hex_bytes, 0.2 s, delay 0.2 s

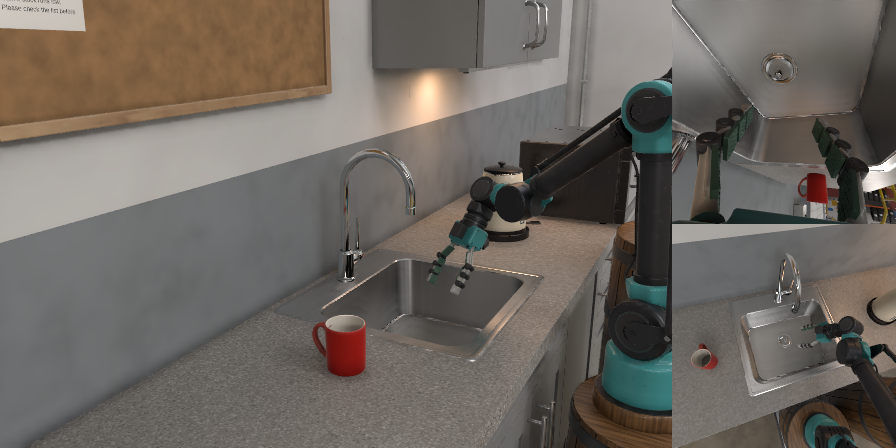R 258 593 1492, -48 83 -28, 50 -1 -87, 80. Camera 782, -1 28 96, 100 3 0

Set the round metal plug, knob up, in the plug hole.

7DB8446A180080080039F
